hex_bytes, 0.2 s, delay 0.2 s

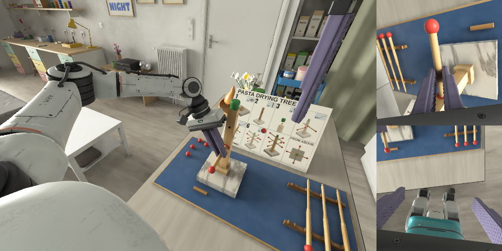R 198 115 141, 0 100 0, 71 0 -71, 128. L 118 434 428, 44 87 -23, -74 50 45, 12. Base. Head 45 36. Camera 624, 0 59 81, 100 0 0

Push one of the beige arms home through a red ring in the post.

8008008008008008000007F28007FE800800800FF6800800800800800
